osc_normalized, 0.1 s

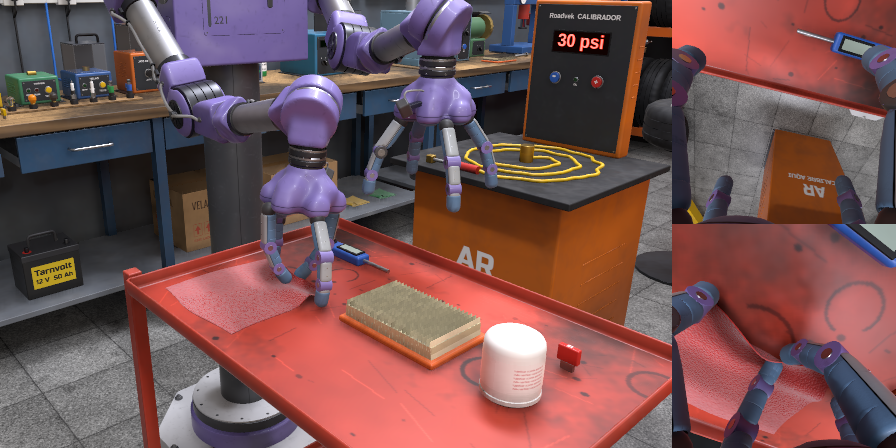R 692 -207 844, -1 -12 -99, 99 -12 0, 177, tips 0 -96 179, 8 0 177, 0 100 178, -16 0 181. L 736 39 970, 0 0 -100, -38 -92 0, 195, tips 0 110 179, 110 0 179, 0 -110 179, -110 0 179. Camera 1544 -685 1287, -79 51 -35, 55 84 0

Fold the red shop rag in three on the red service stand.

[0.000, 0.000, 0.000, 0.000, 0.000, 0.000, -0.81, 0.000, 0.000, 0.000, 0.000, 0.000, 0.000, 0.000, 0.000, 0.000, -0.042, 0.000, 0.008, 0.000, 0.000, 0.000, 0.000, 0.000, 0.000, -1.00, 0.000, 0.000, 0.000, 0.000, 0.000, 0.000, 0.000, 0.000, 0.000, 0.000, 0.000, 0.000]
